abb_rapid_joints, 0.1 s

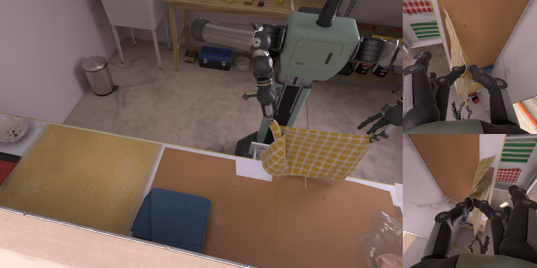R joints 118 58 -91 127 -71 10 -19, 510 -161 1195, 38 35 -85, -91 1 -40, 0, tips 0 -2 144, 23 78 145, 0 9 147, -23 77 145. L joints 120 69 -93 126 -73 13 -30, 506 233 1197, 40 -34 -85, 91 1 42, 0, tips 0 8 145, 23 -77 145, 0 -8 148, -23 -77 145. Torso joints 787. Base. Camera 1230 -285 1979, -59 -14 -79, -23 97 1
T_ROB_R: MoveAbsJ [117.7,58.4,-91.0,126.6,-71.1,9.9,-18.8], vmax, fine, tool0;
T_ROB_R: g_MoveTo 0.0;
T_ROB_R: Set_thumb [0.0,-2.4,144.1];
T_ROB_R: Set_index [23.0,77.7,144.9];
T_ROB_R: Set_middle [0.0,8.9,147.2];
T_ROB_R: Set_ring [-23.0,77.5,144.7];
T_ROB_L: MoveAbsJ [120.4,68.8,-93.2,126.0,-73.3,13.2,-29.8], vmax, fine, tool0;
T_ROB_L: g_MoveTo 0.0;
T_ROB_L: Set_thumb [0.0,8.1,145.4];
T_ROB_L: Set_index [23.0,-77.3,145.2];
T_ROB_L: Set_middle [0.0,-8.3,148.0];
T_ROB_L: Set_ring [-23.0,-77.3,145.5];
Set_torso [787.4];
Set_base [0.0,0.0,0.0];

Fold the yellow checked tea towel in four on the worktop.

T_ROB_R: MoveAbsJ [118.7,58.5,-90.4,126.0,-72.1,11.2,-20.3], vmax, fine, tool0;
T_ROB_R: Set_thumb [0.0,19.6,130.6];
T_ROB_R: Set_index [23.0,78.1,144.8];
T_ROB_R: Set_middle [0.0,-28.0,122.5];
T_ROB_R: Set_ring [-23.0,77.9,144.6];
T_ROB_L: MoveAbsJ [121.4,68.5,-92.4,125.2,-74.5,14.5,-30.0], vmax, fine, tool0;
T_ROB_L: Set_thumb [0.0,-5.1,139.3];
T_ROB_L: Set_index [23.0,-78.1,145.1];
T_ROB_L: Set_middle [0.0,13.0,136.9];
T_ROB_L: Set_ring [-23.0,-77.2,145.6];
Set_base [0.1,0.0,0.0];
